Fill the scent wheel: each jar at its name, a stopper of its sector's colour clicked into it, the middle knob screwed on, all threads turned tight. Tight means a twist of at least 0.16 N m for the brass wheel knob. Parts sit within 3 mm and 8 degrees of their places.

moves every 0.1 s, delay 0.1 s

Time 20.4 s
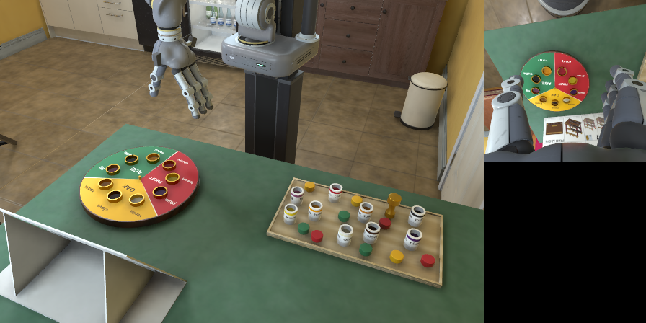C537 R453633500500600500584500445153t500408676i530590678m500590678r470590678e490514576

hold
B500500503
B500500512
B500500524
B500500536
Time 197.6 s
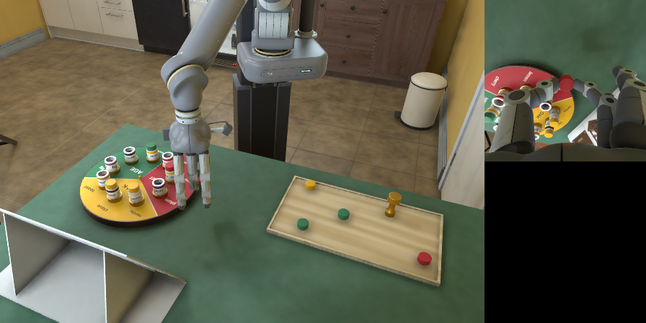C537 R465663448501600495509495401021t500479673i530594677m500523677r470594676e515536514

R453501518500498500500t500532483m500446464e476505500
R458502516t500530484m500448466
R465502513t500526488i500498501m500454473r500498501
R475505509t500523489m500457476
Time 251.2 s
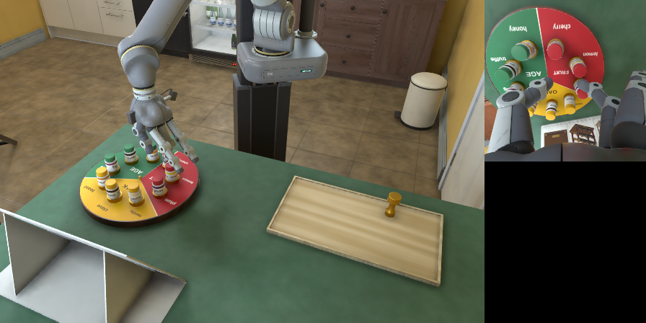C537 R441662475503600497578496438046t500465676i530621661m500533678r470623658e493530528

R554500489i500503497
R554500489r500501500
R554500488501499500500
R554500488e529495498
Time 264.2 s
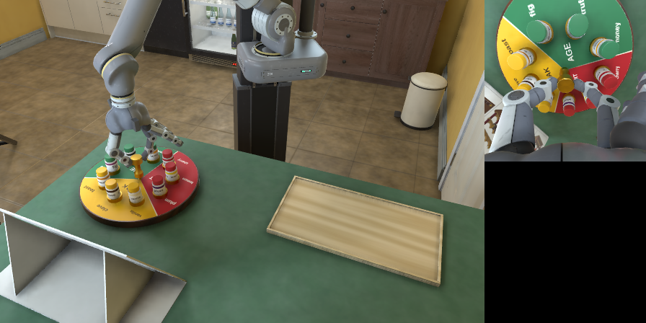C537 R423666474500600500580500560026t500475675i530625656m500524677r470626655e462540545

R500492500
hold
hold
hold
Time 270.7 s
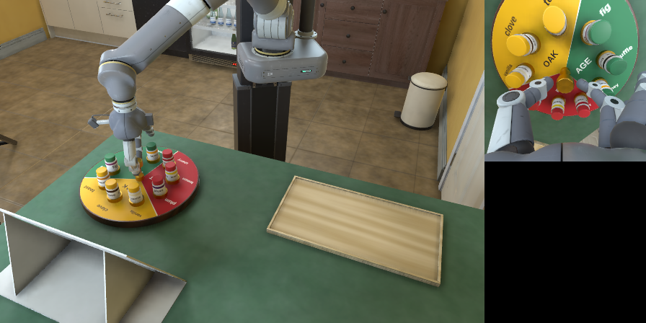C537 R423669474500600500481500598044t500465676i530625656m500532678r470625656e501549507

R501500500500448499500
R501500501501448499500
R500499500500449500500
R500500500500449500500
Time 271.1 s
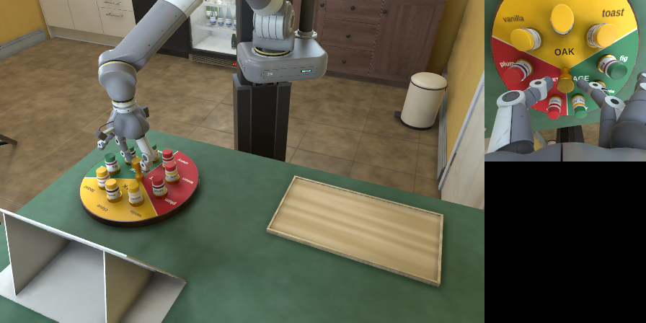C537 R423670474500600501416500554044t500465676i530625656m500532678r470625656e494544513

R500500500500449500500
R500500500500449499500
R500500500500448499500
R500500501500448500500
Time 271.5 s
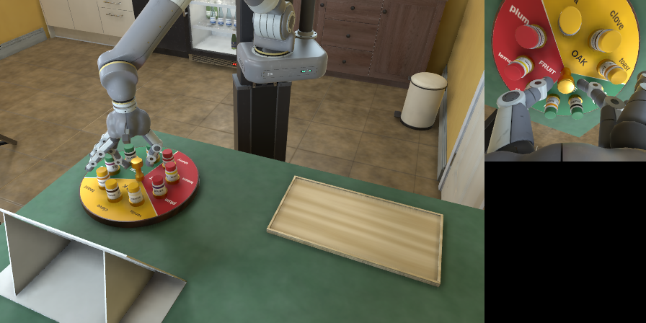C537 R423670474500600501402500478044t500465676i530625656m500532678r470625656e488541519

R500500501500449500500
R500499500500449500500
R500499500500449500500
R500500500500449500500
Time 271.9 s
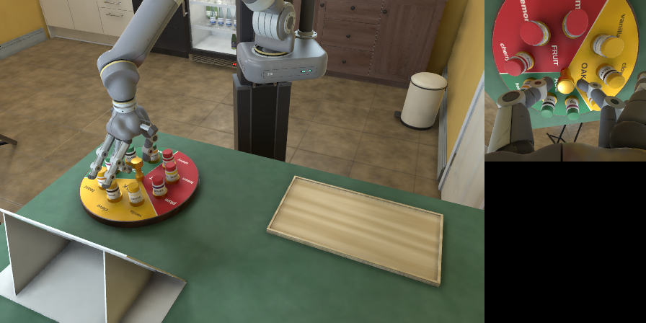C537 R423669474499600500447500415044t500465676i530625656m500532678r470625656e482539525

R500501500500449499500
R500500500501448499500
R500500501500448500500
R501500500500449500500
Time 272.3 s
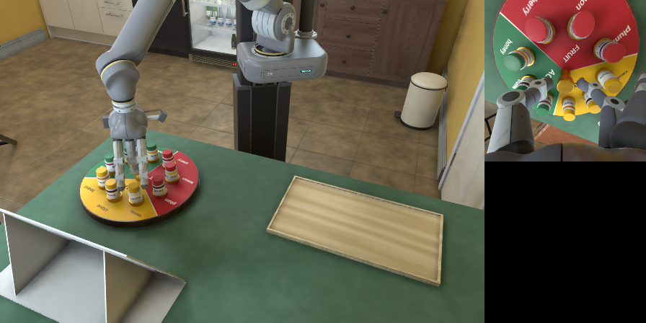C537 R423669474500600500525500403044t500465676i530625656m500532678r470625656e476539531

R500500500500449500500
R499500500500449500500
R500500501500449500500
R501500500500448500500
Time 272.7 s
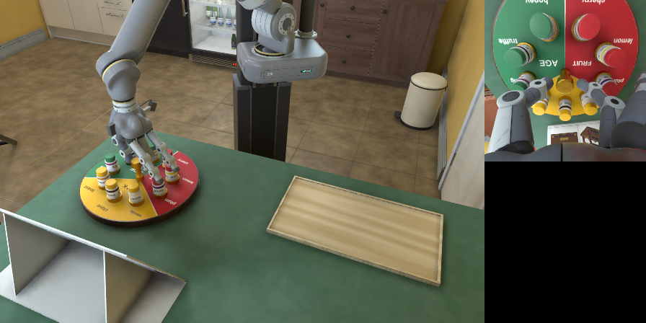C537 R423669474499600500586500449044t500465676i530625656m500532678r470625656e470539536

R500500500500448500500
R499500500501449499500
R500500500501451500500
R500500500500459500500
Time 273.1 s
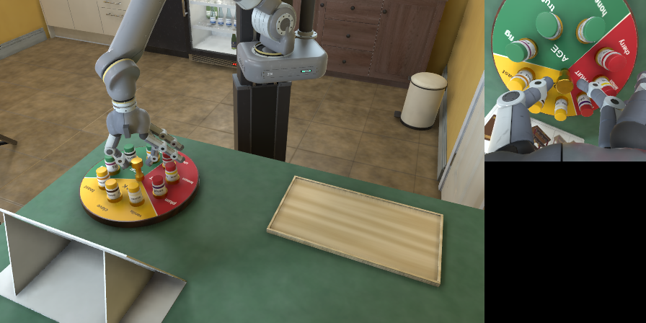C537 R423669474500600500597500526044t500465676i530625656m500532678r470625656e465540541

R501500500500470499500
R500500500500484500500
hold
hold
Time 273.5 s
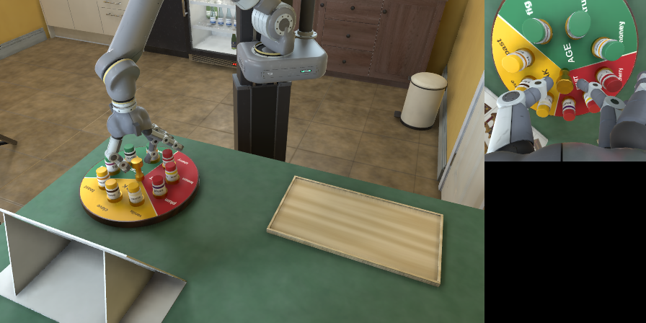C537 R423670474500600500580500560044t500465676i530625656m500532678r470625656e462542544

hold
Rt500504500m500496500
Rt500512500m500488500
hold
Rt500512500m500488500
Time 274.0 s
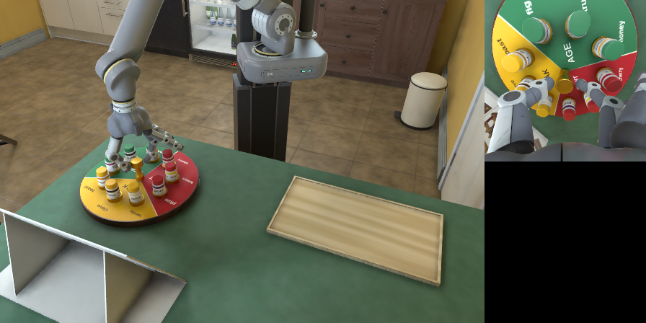C537 R423670474500600500580500560037t500469676i530625656m500528678r470625656e462542544

R500500500t500506497i500498502m500490496r500498502
Rt500522490i500495505m500466483r500493506
Rt500536481i500493506m500448466r500493506
Rt500540479i500493506m500445462r500492506
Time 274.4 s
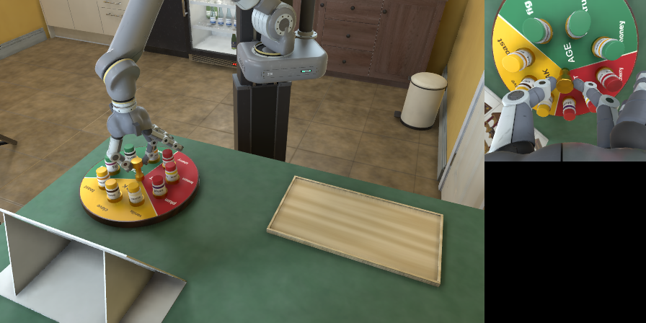C537 R423670474500600500580500560028t500473676i530623658m500523678r470623658e462542544

Rt500541478i500492506m500443461r500492506
Ri500492506r500492506
Ri500492506r500492505
Rt500540479i500492505r500492505
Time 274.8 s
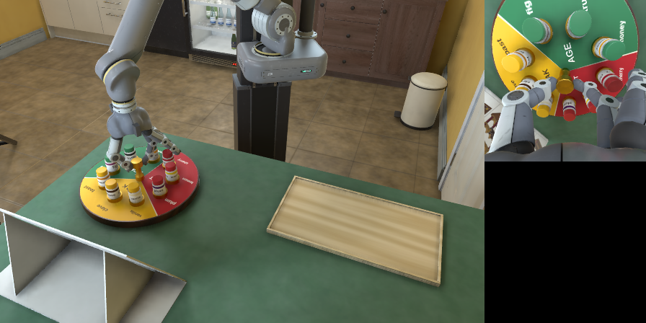C537 R423670474500600500580500560026t500474675i530614666m500523677r470613666e462542544

Ri500492505r500492505
Rr500492505
Ri500494503r500492505
hold
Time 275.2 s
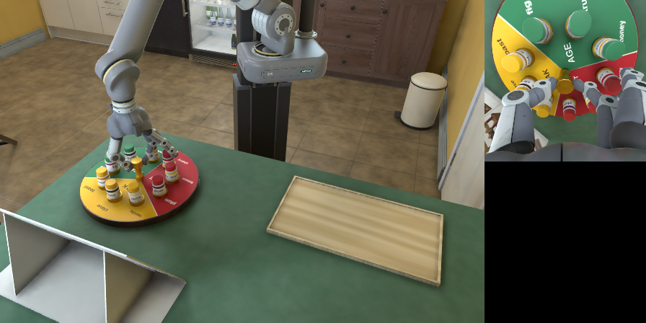C537 R423670474500600500580500560026t500474675i530605672m500523677r470603672e462542544

R501498500i500496502r500497501
Ri500495502r500499500
hold
Ri500496502r500498501
hold
Ri500515491r500515491
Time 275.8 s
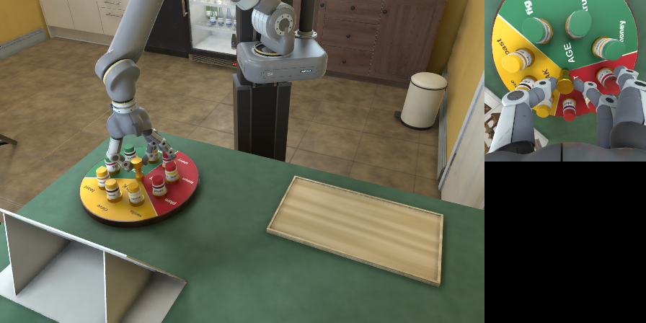C537 R423670474500600500580500560026t500474675i530596676m500523677r470597676e462542544

Ri500523485r500523485
Ri500523485r500523485
Ri500516488r500517487
Ri500510492
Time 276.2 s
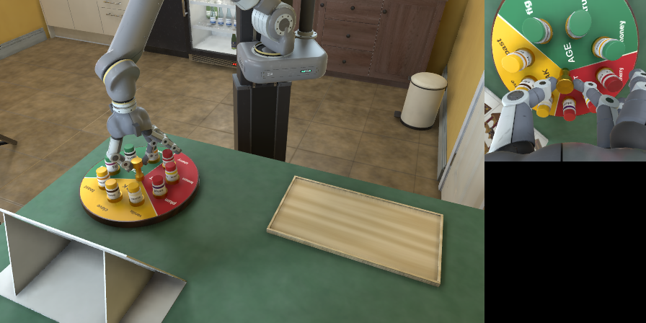C537 R423670474500600500580500560026t500474675i530619662m500523677r470620661e462542544

hold
hold
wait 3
R501498501500512500500
R501498501499525500500
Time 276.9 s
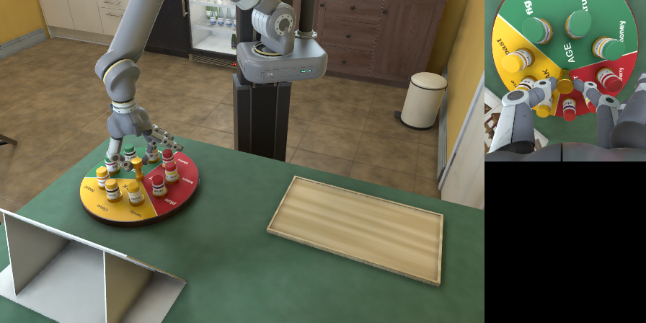C537 R423670474500600500580500560026t500474675i530626656m500523677r470624657e462542544

R501498500499539500500
R501498500500550500500
R501498500500554500500
R501498501500554501500
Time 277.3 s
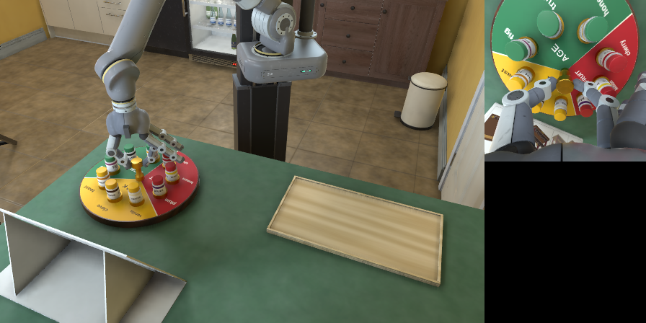C537 R423670474500600500600500508026t500474675i530626656m500523677r470624657e465540540

R501498501500555501500
R501498501500555500500
R501498501500555500500
R501498501500555500500
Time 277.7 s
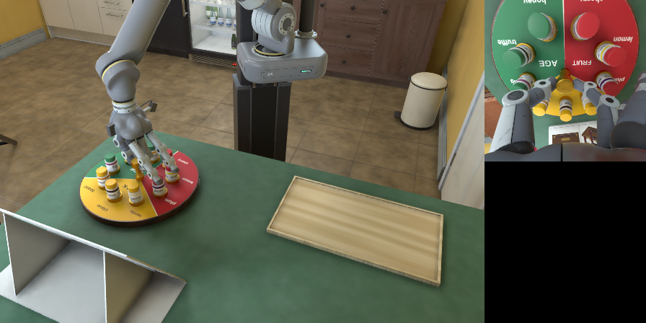C537 R423670474500600500573500431026t500474675i530626656m500523677r470624657e471539535

R501498501500554501500
R501498501500554501500
R501498501500555500500
R501498501500555500500
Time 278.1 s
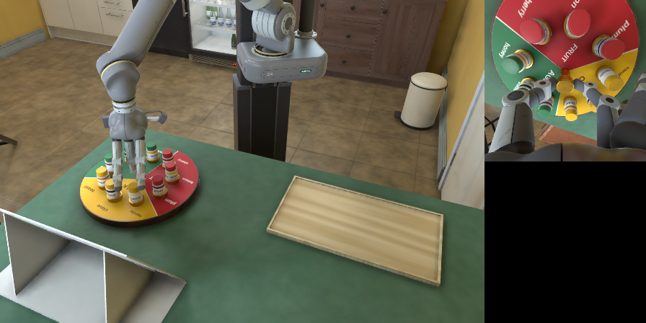C537 R423670474499600500498500400026t500474675i530626656m500523677r470624657e477539529

R501498501501555500500
R501498501501554500500
R501498501500554500500
R502498501500555501500
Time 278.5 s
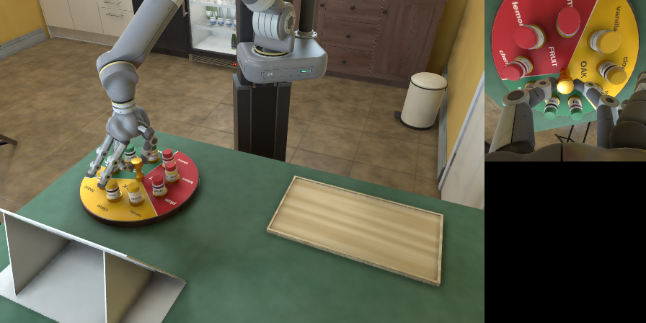C537 R423670474500600500424500435026t500474675i530626656m500523677r470624657e483540523

R502498501500555500500
R501498501500554500500
R501498501501554500500e514506487
R501498501501555500500
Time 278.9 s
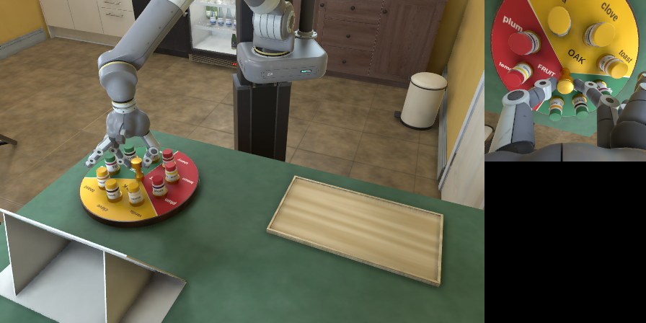C537 R423670474500600500401500512026t500474675i530626656m500523677r470624657e490542517

R501498501500555500500
R502498501500554500500
R502498500500555500500
R501498500500555500500
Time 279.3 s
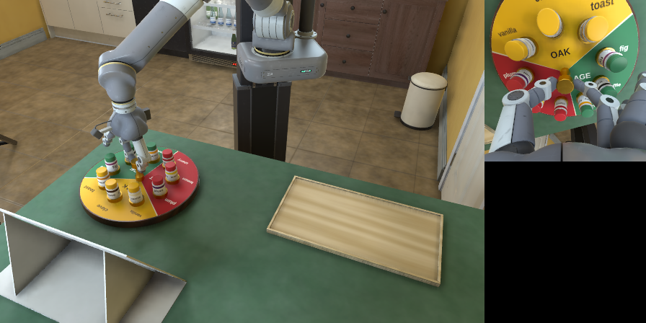C537 R423670474500600500443500582026t500474675i530626656m500523677r470624657e496546511

R501498500500554500500
R501498500500554500500
R501498500500555500500
R501498500500553500500
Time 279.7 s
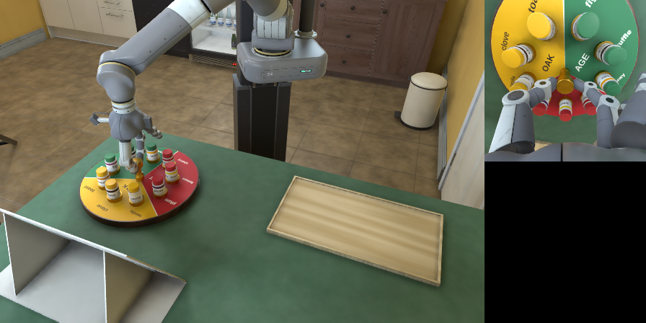C537 R423670474500600500523500597026t500474675i530626656m500523677r470624657e503552504

R501498500500542500500
R501498500500530501500
R501498500500516501500
R501498500500505500500
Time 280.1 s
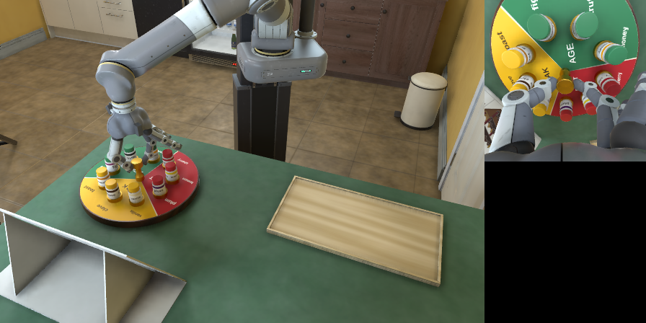C537 R423670474500600500577500563026t500474675i530626656m500523677r470624657e509559499

hold
hold
Rt500521492m500467485r500501499
R501498500499498500500t500501500m500499500r500501500
Rt500499500m500501500r500501500
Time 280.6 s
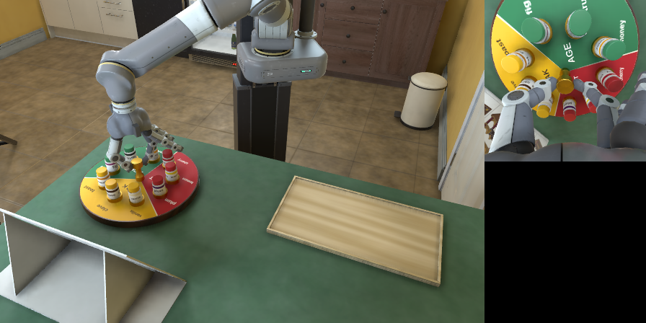C537 R423670474500600501581500559026t500474675i530626656m500523678r470624658e509559498

R501498500500497500500t500498500m500502500
R501499500500494500500t500497499m500502499
R500500501500489500500t500494500m500507500
R499500502500473500500t500493500i500499501
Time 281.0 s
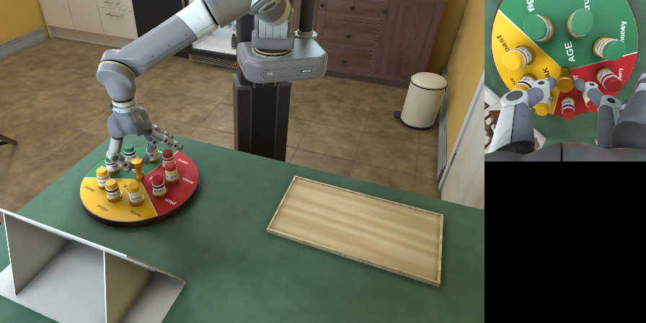C537 R423670474500600500577500563032t500471676i530626656m500526678r470625657e509558499

R500500501500456500500t500496500
R500500500500449500500
R500500500500448500500
R500499500500449500500
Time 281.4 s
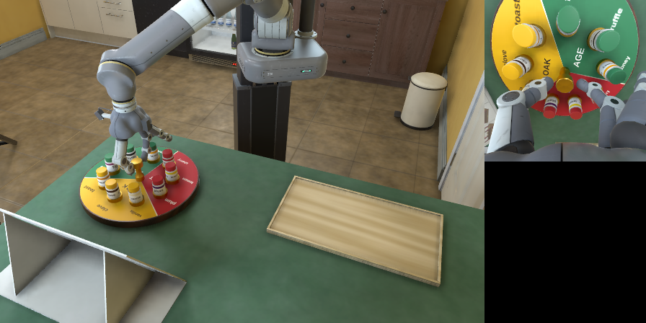C537 R423670474500600500530500595044t500465676i530625657m500532678r470624657e504553503

R500499500500449500500
R500499500500448500500
R500500500500448500500
R500500500500449500500
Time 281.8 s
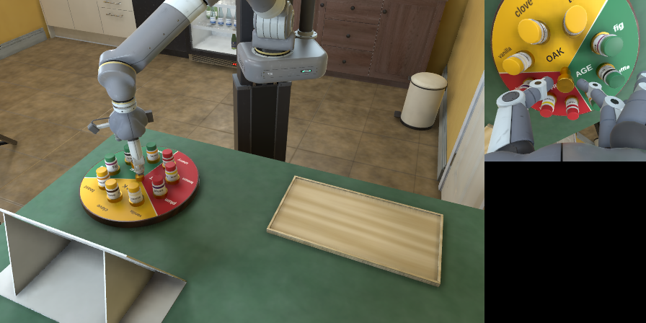C537 R423670474500600500453500588044t500465675i530625657m500532678r470624657e498547510

R501500500500449500500
R501500501500449500500
R500499501500448500500
R500499500501448500500
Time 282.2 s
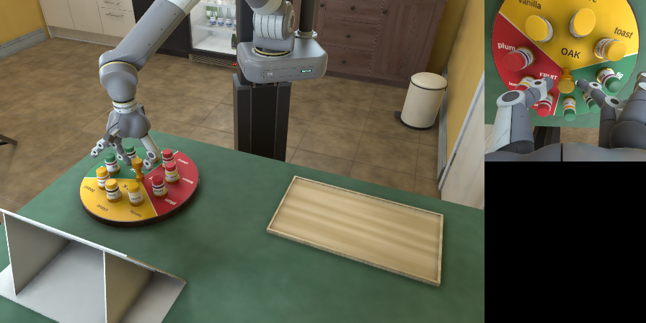C537 R423670474499600500404499528044t500465675i530625657m500532678r470624658e491542516

R500500500501449500500
R500500500500449499500
R500500500500449499500
R500499500500449500500
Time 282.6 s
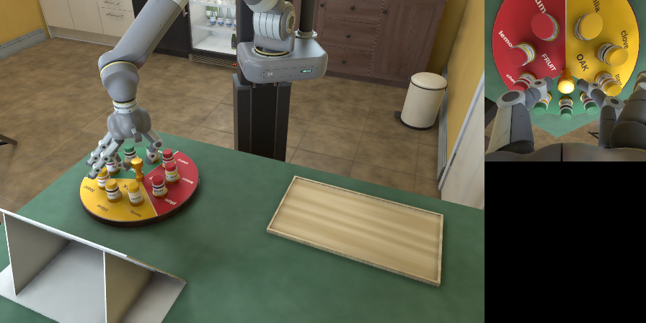C537 R423670474499600501413500451044t500465675i530625657m500532678r470624658e485540522

R500500500500449500500
R500500501500448500500
R500500501500448500500
R500500500501449499500
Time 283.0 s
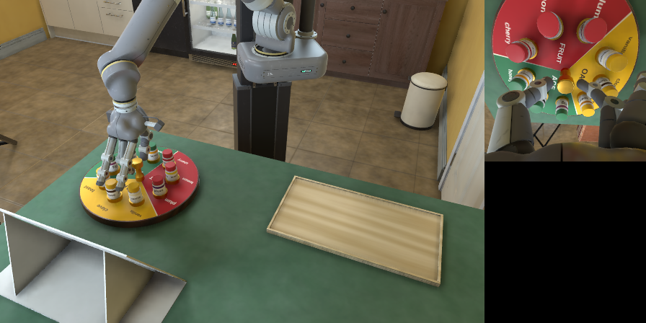C537 R423670474499600500475500403044t500465675i530625657m500532678r470624658e479538528

R500500500501449500500
R500500500500448500500
R500500500500449499500
R500500500500449499500
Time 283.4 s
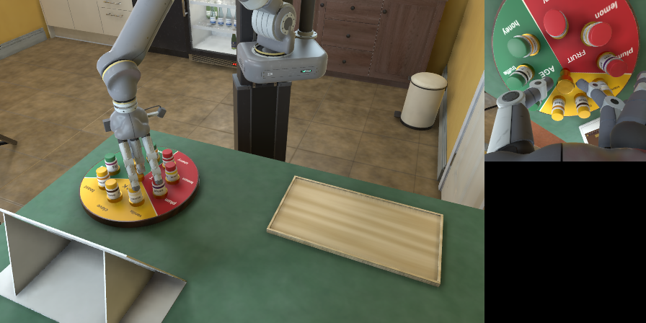C537 R423670474499600500552501414044t500465675i530625657m500532678r470624658e473538533

R500500500500448500500
R500500501500448500500
R500500501500449500500
R500500500500449500500
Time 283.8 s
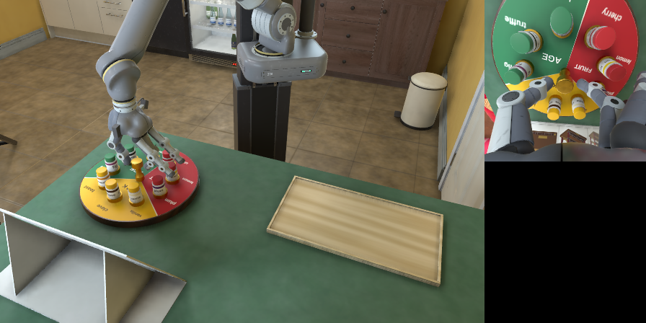C537 R423670474500600500597500477044t500465675i530625657m500532678r470624658e467540539

R500500499500450500500
R500500500500459500500
R500500500500471500500
R501500500500484500500
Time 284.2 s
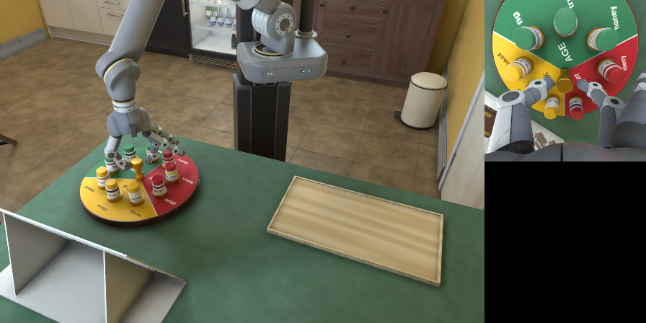C537 R423670474500600500588500548044t500465675i530625657m500532678r470624658e463541543

hold
hold
hold
hold
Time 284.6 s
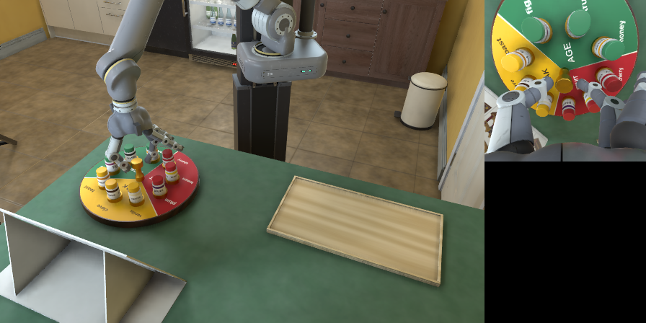C537 R423670474500600500580500560044t500465675i530625657m500532678r470624658e462541544

hold
R499500500
R499501500
R500501500
hold
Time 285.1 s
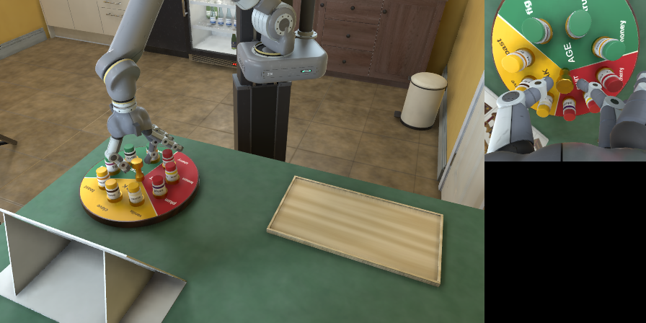C537 R423670474500600500580500560044t500465675i530625657m500532678r470624658e462542544

hold
Rt500508500m500492500
Rt500511500m500488500
Rt500511500m500488500
Rm500494500
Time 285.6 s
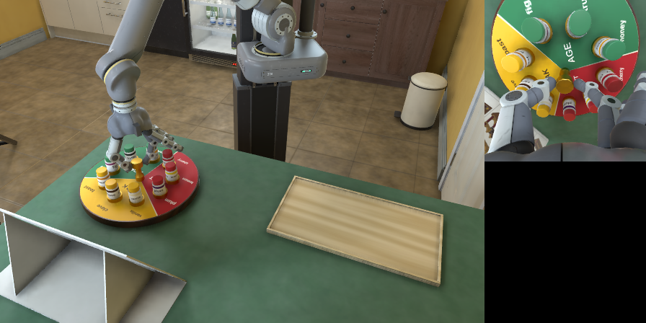C537 R423670474500600500580500560030t500472676i530625657m500525678r470624658e462542544

Rt500513495i500497503m500478491r500499501
Rt500528487i500493506m500456476r500495504
Rt500540478i500493506m500442460r500491507
Rt500539479i500492506m500444461r500492506
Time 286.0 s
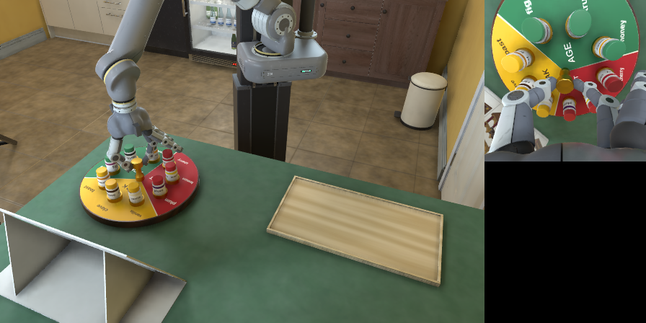C537 R423670474500600500580500560027t500474675i530620661m500523678r470621661e462542544

Rt500540478i500492506m500442460r500492506
Rt500540479i500492506r500492505
Ri500492505r500492505
Ri500492505r500492505
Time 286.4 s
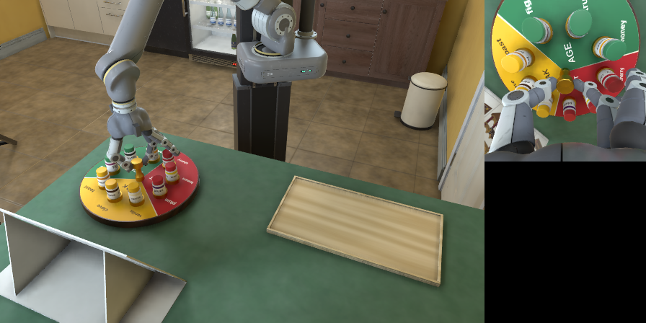C537 R423670474500600500580500560026t500474675i530611668m500523678r470610668e462542544

Ri500492505r500492505
Ri500517487r500516488
Ri500521484r500521484
hold
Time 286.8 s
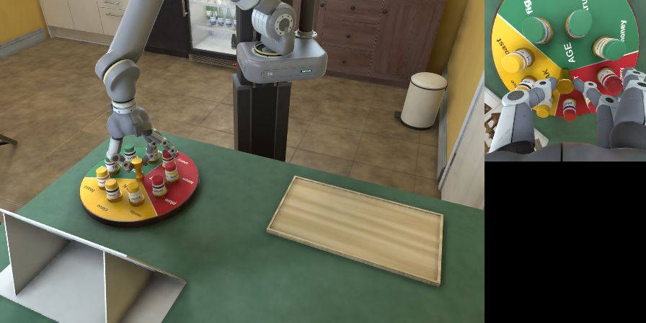C537 R423670474500600500580500560026t500474675i530614666m500523678r470613666e462542544

Rr500509493
R501499500500500500500
hold
hold
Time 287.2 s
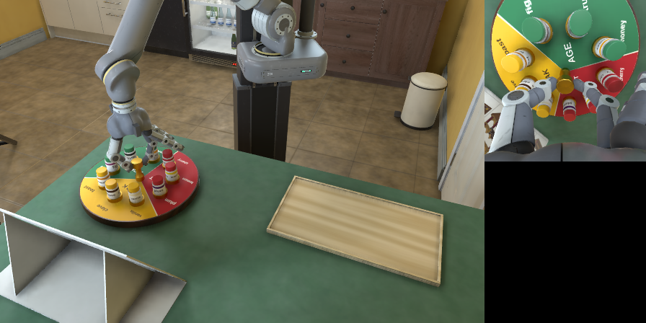C537 R423670474500600500580500560026t500474675i530626656m500523678r470627655e461542544

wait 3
R501499500500523500500
R501499500500546500500
R501499500500554500500
R501499500500555500500
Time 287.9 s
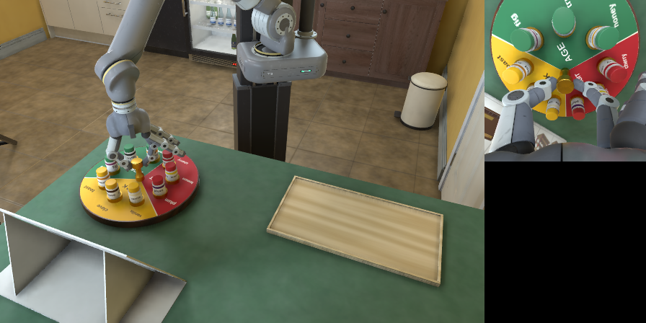C537 R423670474500600500595500530026t500474675i530626656m500523678r470626655e464541542

R501499500500555500500
R501499500500555501500
R501499500500555501500
R501499500500555500500
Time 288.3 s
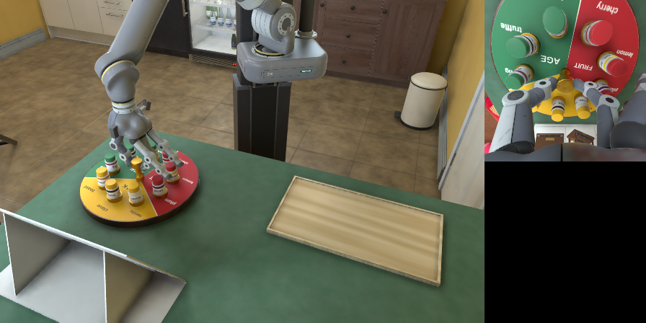C537 R423670474500600500586500449026t500474675i530626656m500523678r470626655e469540536

R501499500500555500500
R501499500500555500500e512498490
R501499500500554501500
R501499500500554501500
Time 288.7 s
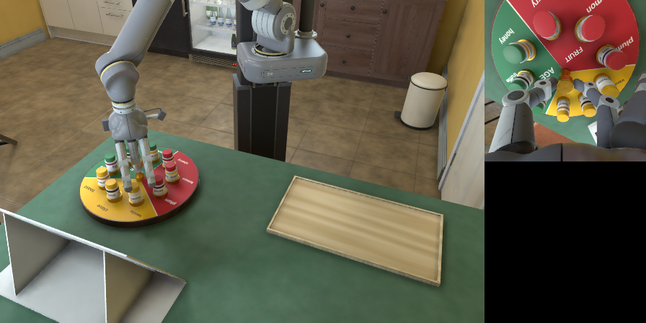C537 R423670474500600500520500402026t500474675i530626656m500523678r470626655e475539531

R501499500500555500500
R501499500500555500500
R501499500500554500500
R501499500500554500500
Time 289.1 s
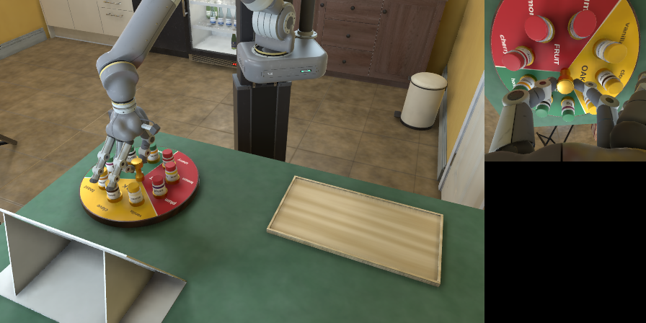C537 R423670474500600500440500420026t500474675i530626656m500523678r470626655e481539525

R501499500500554500500
R501499500500554501500
R501499500500554501500
R501499500500554500500
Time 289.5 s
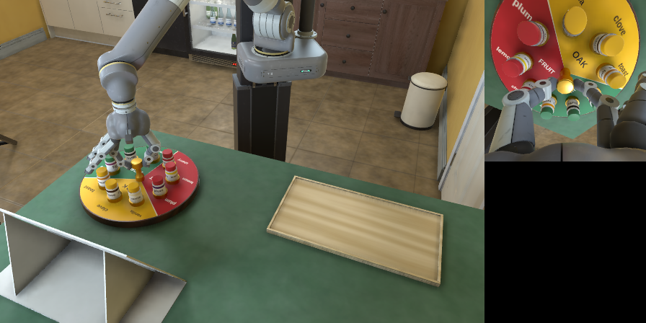C537 R423670474499600500400499490026t500474675i530626656m500523678r470626655e488541519

R501499500500554500500
R501499500500554500500
R501499500500554500500
R501499500500554500500
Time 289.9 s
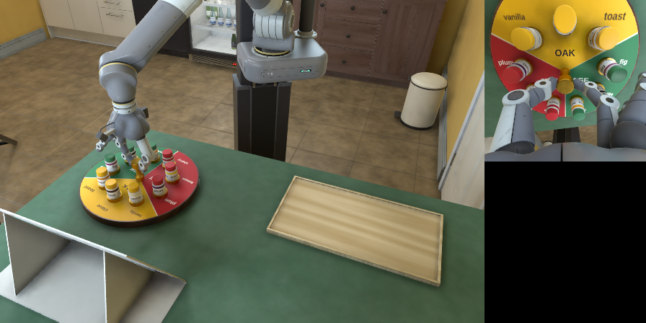C537 R423670474500600500426499567026t500475675i530626656m500523678r470626655e495545512

R501499500500554500500
R501499500500552500500
R501499500500543500500
R501499500500533500500
